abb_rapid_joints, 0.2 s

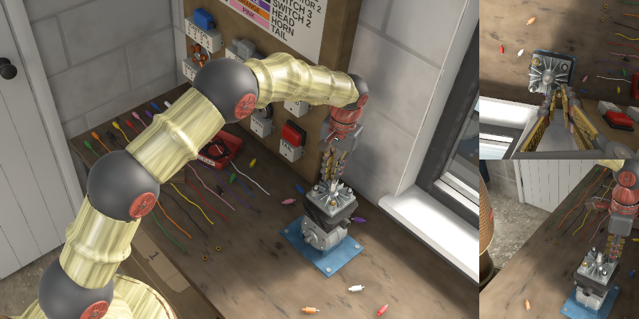R joints 30 34 23 66 0 55 -13, 650 -357 256, 1 0 -100, 30 95 0, 12. Torso joints 334. Base. Camera -320 -410 1306, 65 21 -73, 32 -95 2
MoveAbsJ [30.1,34.4,23.3,66.1,0.3,55.2,-12.9], vmax, fine, tool0;
g_MoveTo 12.0;
Set_torso [334.1];
Set_base [0.0,0.0,0.0];

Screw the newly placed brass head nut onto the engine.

MoveAbsJ [30.0,34.4,23.3,66.1,0.5,55.4,15.0], vmax, fine, tool0;
g_MoveTo 0.4;
Set_base [0.1,0.0,0.0];
